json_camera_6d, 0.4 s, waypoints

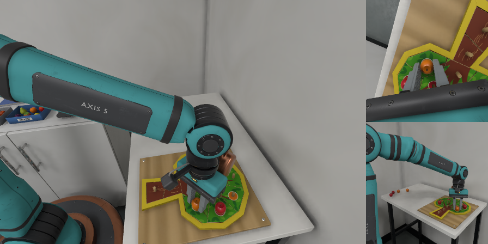R 35 207 464, -5 85 53, -73 -39 56, 26. Base. Camera 483, -4 -80 -60
{"arm": {"position": [0.035, 0.207, 0.464], "rotation": [-0.679, 0.361, -0.640, -0.733, -0.388, 0.559], "gripper": 0.026}, "base": [0.000, 0.000, 0.000]}

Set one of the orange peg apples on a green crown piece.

{"arm": {"position": [0.036, 0.207, 0.463], "rotation": [-0.679, 0.361, -0.639, -0.733, -0.388, 0.559], "gripper": 0.041}, "base": [0.000, 0.000, 0.000]}
